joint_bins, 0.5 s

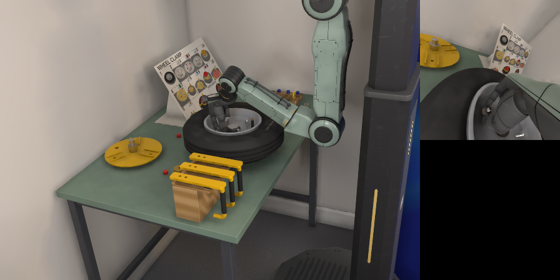R joints -4 -8 127 -26 -92 39, 481 -52 848, 0 0 -100, 73 -68 0, 10, tips 17 36 149, 24 78 150, 8 54 84, -14 51 74. Torso joints 635. Base. Camera -289 1327 1647, 45 -76 -47, -88 -47 -8

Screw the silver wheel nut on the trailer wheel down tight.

128 128 128 128 128 128 1 128 141 127 130 114 126 128 128 128 128 128 128 128 128 128 128
